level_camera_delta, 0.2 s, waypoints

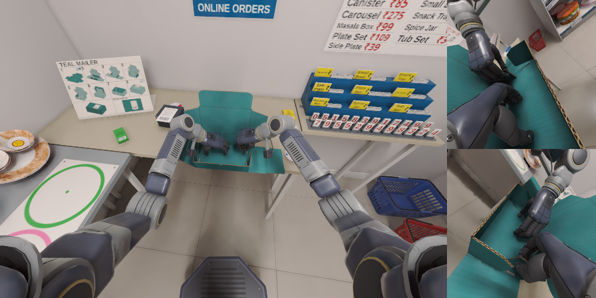R 97 573 485, 6 96 26, -97 0 24, 0, tips 17 40 123, 20 54 123, 7 51 124, -12 51 120, -28 53 109. L -37 603 477, -1 99 16, -100 1 -8, 67, tips 13 -7 124, 19 -89 125, 4 -87 125, -13 -89 121, -28 -91 109. Base. Head 0 50. Camera 1470, 0 77 64, 100 0 0

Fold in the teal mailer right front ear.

R502507504499501500500t501523489i500490496m498490495r500499500l500501500 L498477497497498498503t502502500i502500500m500499500r500500500l500499500 B500500500
